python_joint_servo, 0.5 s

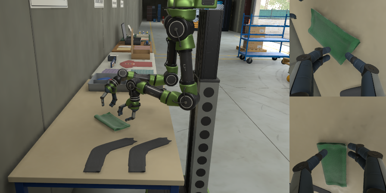R joints -1 -6 106 37 -57 131, 523 -138 899, 23 14 -96, -73 -63 -27, 51, tips 0 -35 145, 12 33 146, -12 34 147. L joints -26 -17 119 0 -107 -1, 389 69 898, 52 -26 -81, -72 37 -58, 36, tips 0 27 146, 12 -26 146, -12 -27 146. Torso joints 713. Base. Camera 251 1595 1556, 0 -95 -32, -100 -1 2
right.servo_j([-0.018, -0.111, 1.844, 0.651, -0.988, 2.280])
right.gripper.move(0.051)
right.move_thumb(0.000, -0.035, 0.145)
right.move_index(0.012, 0.033, 0.146)
right.move_middle(-0.012, 0.034, 0.147)
left.servo_j([-0.457, -0.292, 2.079, -0.004, -1.864, -0.018])
left.gripper.move(0.036)
left.move_thumb(0.000, 0.027, 0.146)
left.move_index(0.012, -0.026, 0.146)
left.move_middle(-0.012, -0.027, 0.146)
torso.move(0.713)
base.move(0.000, 0.000, 0.000)

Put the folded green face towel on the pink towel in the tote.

right.servo_j([-0.040, -0.022, 1.801, 0.705, -1.227, 2.148])
right.gripper.move(0.052)
right.move_index(0.012, 0.034, 0.146)
left.servo_j([-0.477, -0.298, 2.087, 0.014, -1.841, 0.405])
left.move_middle(-0.012, -0.026, 0.146)
